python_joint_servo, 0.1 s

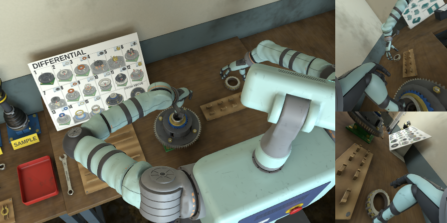R joints 45 52 -56 68 117 -53 -43, 530 -272 47, 1 2 -100, 50 87 2, 81, tips 13 -9 104, 18 84 106, 4 88 106. L joints 63 46 -72 112 71 -54 44, 413 12 161, -6 -11 -99, -57 82 -5, 44, tips 13 -1 100, 13 -78 101, 5 -37 62. Torso joints 328. Base. Camera -173 298 1180, 49 -18 -85, -37 -93 -1
right.servo_j([0.786, 0.909, -0.970, 1.182, 2.048, -0.919, -0.748])
right.gripper.move(0.081)
right.move_thumb(0.013, -0.009, 0.104)
right.move_index(0.018, 0.084, 0.106)
right.move_middle(0.004, 0.088, 0.106)
left.servo_j([1.091, 0.808, -1.254, 1.959, 1.244, -0.937, 0.775])
left.gripper.move(0.044)
left.move_thumb(0.013, -0.001, 0.100)
left.move_index(0.013, -0.078, 0.101)
left.move_middle(0.005, -0.037, 0.062)
torso.move(0.328)
base.move(0.000, 0.000, 0.000)

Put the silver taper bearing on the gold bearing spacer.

right.move_thumb(0.013, -0.009, 0.105)
right.move_index(0.018, 0.087, 0.104)
right.move_middle(0.004, 0.089, 0.105)
left.servo_j([1.101, 0.813, -1.250, 1.966, 1.257, -0.944, 0.780])
left.move_thumb(0.012, -0.001, 0.100)
